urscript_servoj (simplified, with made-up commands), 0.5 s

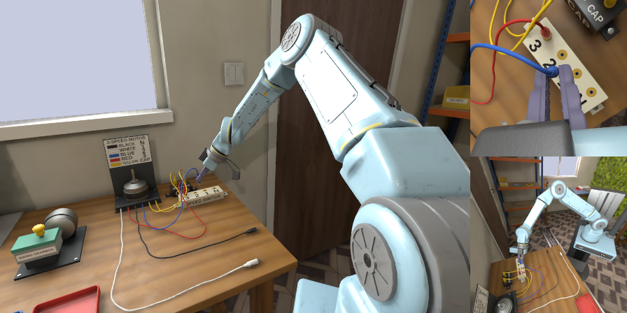R joints 67 55 29 91 18 30 -100, 537 -398 97, 57 18 -80, 30 -95 0, 10. Torso joints 530. Base. Camera 166 226 431, 34 -87 -35, -93 -36 -3
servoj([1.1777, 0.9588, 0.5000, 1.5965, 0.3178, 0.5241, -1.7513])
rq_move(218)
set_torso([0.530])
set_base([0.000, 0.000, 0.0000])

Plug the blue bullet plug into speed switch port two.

servoj([1.2040, 1.0599, 0.5625, 1.5413, 0.3482, 0.4877, -1.7881])
rq_move(237)
